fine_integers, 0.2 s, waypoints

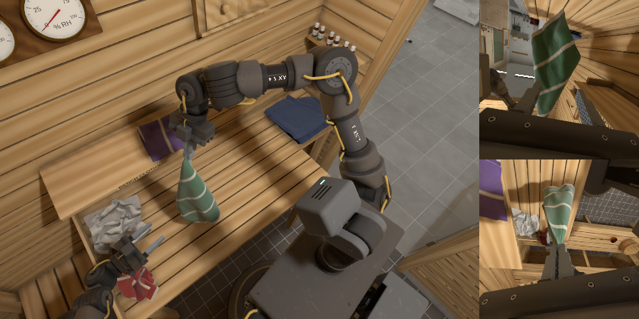R 491 34 557, -3 31 -95, -97 -22 -4, 2. L 508 229 251, 3 -100 -4, 100 3 0, 60. Base. Camera 110 244 1189, 36 -40 -85, -72 -70 2
49111,3446,55674,-22680,17972,3277,195,50810,22857,25057,12186,12457,-11705,5962,0,0,0

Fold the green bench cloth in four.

49208,3762,55677,-24613,16207,2970,212,50802,22834,25070,12192,12454,-11698,5962,0,0,4
